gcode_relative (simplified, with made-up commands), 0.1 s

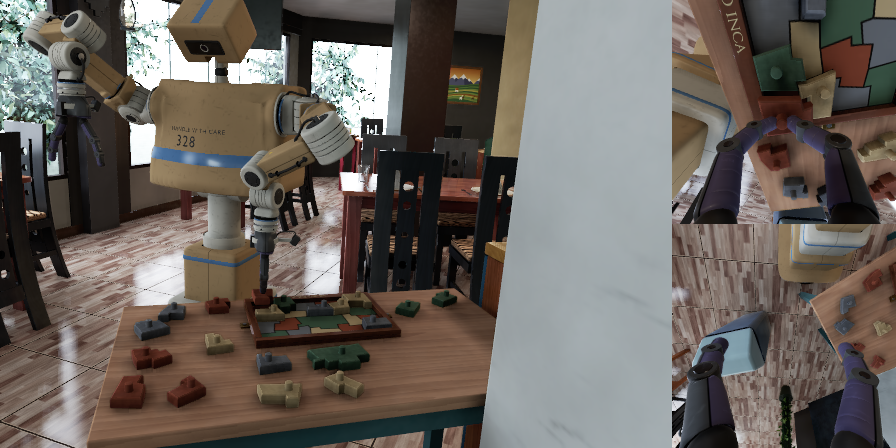R 359 -197 1089, 0 0 -100, 0 100 0, 126, tips 0 -74 146, 0 74 147. L 226 244 791, 3 -1 -100, 88 47 2, 8, tips 0 10 146, 0 -14 146. Base. Camera 1349 796 1261, -92 -30 -23, -32 95 5

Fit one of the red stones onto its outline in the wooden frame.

T2 G91 G1 X0.4 Y0.0 Z-4.5 A0.0 B-0.2 C-0.1 S0.0
